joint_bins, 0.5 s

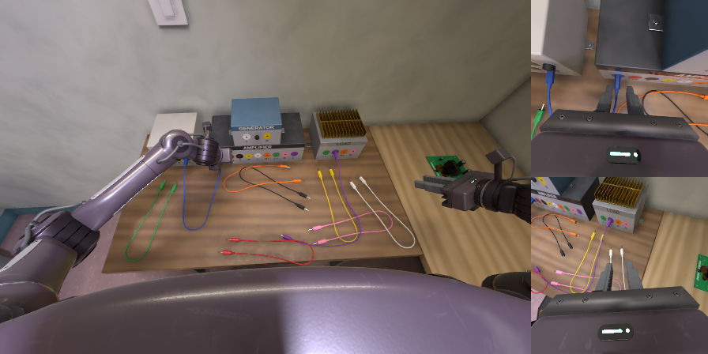R joints 39 120 -82 119 -1 18 76, 384 -456 988, 65 30 -70, 42 -91 0, 24. L joints 38 33 -51 89 -52 -56 101, 587 137 860, 50 0 -86, 0 -100 1, 24. Torso joints 780. Base. Camera 123 -6 1476, 52 -3 -85, -6 -100 0

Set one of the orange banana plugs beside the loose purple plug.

128 128 129 128 127 128 128 56 135 123 124 148 103 141 114 56 127 128 128 128
